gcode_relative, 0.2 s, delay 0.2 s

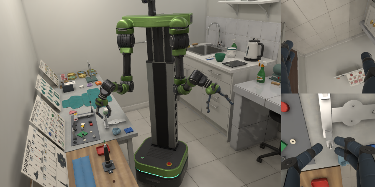R 522 -217 906, -2 4 -100, -65 76 4, 22, tips 0 -19 145, 12 20 146, -12 20 146. L 388 562 1030, 41 46 -79, -38 87 31, 126, tips 0 75 145, 12 -74 147, -12 -74 147. Base. Camera 1716 695 1705, -82 -41 -40, -42 90 -8

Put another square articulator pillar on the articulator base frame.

T1 G91 G1 X43.1 Y-29.1 Z4.0 A-0.3 B0.1 C-1.4 S24.4
